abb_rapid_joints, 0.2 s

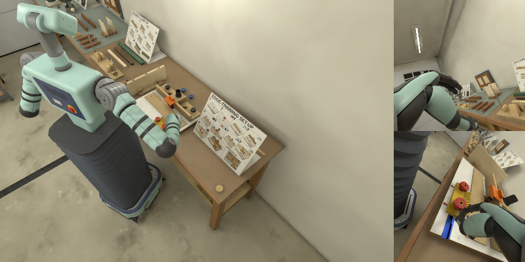R joints -20 65 -23 117 70 -46 -13, 225 -328 75, -8 -10 -99, 65 75 -13, 0, tips 28 66 79, 20 92 102, 4 33 54. L joints -30 18 46 106 102 -23 -35, 252 617 253, 78 14 -61, -46 -54 -71, 60, tips 12 -3 104, 18 -76 105, 4 -76 105. Torso joints 407. Base. Camera -431 -867 1182, 53 29 -80, 47 -88 0
T_ROB_R: MoveAbsJ [-19.7,64.6,-23.3,117.3,70.3,-45.7,-13.1], vmax, fine, tool0;
T_ROB_R: g_MoveTo 0.0;
T_ROB_R: Set_thumb [27.8,65.6,79.3];
T_ROB_R: Set_index [20.5,91.9,102.3];
T_ROB_R: Set_middle [4.2,33.3,54.2];
T_ROB_L: MoveAbsJ [-29.8,17.9,45.7,105.6,102.0,-23.1,-34.9], vmax, fine, tool0;
T_ROB_L: g_MoveTo 60.3;
T_ROB_L: Set_thumb [12.4,-3.0,104.1];
T_ROB_L: Set_index [18.0,-75.7,105.3];
T_ROB_L: Set_middle [3.5,-76.0,105.4];
Set_torso [406.9];
Set_base [0.0,0.0,0.0];

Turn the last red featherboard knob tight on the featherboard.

T_ROB_R: MoveAbsJ [-21.2,63.3,-23.6,119.6,66.8,-46.8,-10.6], vmax, fine, tool0;
T_ROB_R: Set_thumb [28.1,65.4,79.1];
T_ROB_R: Set_index [24.1,92.8,102.1];
T_ROB_R: Set_middle [4.1,33.3,54.1];
T_ROB_L: MoveAbsJ [-29.7,17.9,45.8,105.4,102.1,-23.2,-35.0], vmax, fine, tool0;
T_ROB_L: g_MoveTo 60.6;
T_ROB_L: Set_thumb [12.5,-2.5,103.9];
T_ROB_L: Set_index [18.0,-76.0,105.5];
T_ROB_L: Set_middle [3.5,-76.7,105.4];
Set_base [-0.1,-0.1,0.0];
